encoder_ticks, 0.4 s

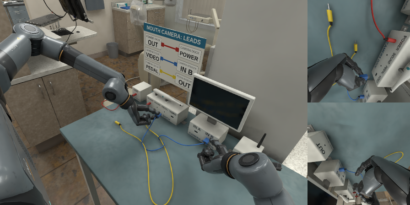R joints 46 85 -63 102 -45 39 -43, 582 -172 120, 62 77 -11, -31 12 -94, 10, tips 16 28 123, 25 66 125, 6 44 75, -13 40 66. L joints 85 74 -103 108 -92 18 18, 585 96 77, 77 -61 -18, 22 -1 98, 0, tips 21 -33 124, 24 -54 125, 6 -43 66, -13 -40 58. Torso joints 626. Base. Camera 160 -329 586, 56 58 -59, 74 -67 3
2567,3010,1333,3204,1531,2488,1559,10,16,28,123,25,66,125,6,44,75,-13,40,66,3016,2894,877,3274,1003,2257,2252,0,21,-33,124,24,-54,125,6,-43,66,-13,-40,58,626,0,0,2048

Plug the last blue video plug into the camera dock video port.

2564,3012,1335,3205,1533,2487,1557,10,16,28,123,25,65,125,6,44,75,-13,40,67,2821,2831,1020,3152,1308,2229,1810,0,28,-63,111,22,-26,110,6,-43,66,-13,-40,58,626,0,0,2048
